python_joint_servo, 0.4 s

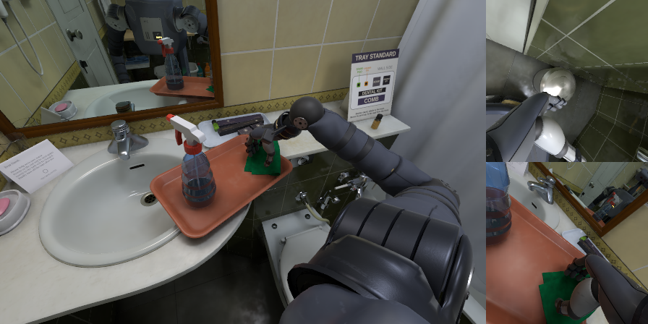R joints -21 62 35 126 62 -77 20, 420 -426 858, 3 3 -100, 100 -2 3, 50, tips 15 18 124, 21 81 125, 4 84 125, -13 85 121, -27 83 111. L joints -37 39 -26 92 74 9 90, 260 243 483, 69 -70 -20, -22 -46 86, 96, tips 15 12 123, 21 -106 124, 4 -106 125, -13 -107 122, -28 -104 102. Torso joints 569. Base. Head -44 43. Camera 110 -58 1286, 53 -51 -68, -69 -72 0
right.servo_j([-0.361, 1.086, 0.607, 2.206, 1.089, -1.347, 0.354])
right.gripper.move(0.050)
right.move_thumb(0.015, 0.018, 0.124)
right.move_index(0.021, 0.081, 0.125)
right.move_middle(0.004, 0.084, 0.125)
right.move_ring(-0.013, 0.085, 0.121)
right.move_little(-0.027, 0.083, 0.111)
left.servo_j([-0.642, 0.673, -0.460, 1.600, 1.294, 0.153, 1.565])
left.gripper.move(0.096)
left.move_thumb(0.015, 0.012, 0.123)
left.move_index(0.021, -0.106, 0.124)
left.move_middle(0.004, -0.106, 0.125)
left.move_ring(-0.013, -0.107, 0.122)
left.move_little(-0.028, -0.104, 0.102)
torso.move(0.569)
base.move(0.000, 0.000, 0.000)
head.move(-0.766, 0.749)

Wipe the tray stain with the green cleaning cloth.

right.servo_j([-0.378, 1.057, 0.577, 2.198, 1.051, -1.311, 0.339])
right.gripper.move(0.061)
right.move_thumb(0.015, 0.008, 0.124)
right.move_index(0.021, 0.084, 0.125)
right.move_middle(0.004, 0.085, 0.125)
right.move_little(-0.027, 0.087, 0.109)
left.servo_j([-0.642, 0.672, -0.458, 1.600, 1.295, 0.152, 1.563])
head.move(-0.763, 0.748)
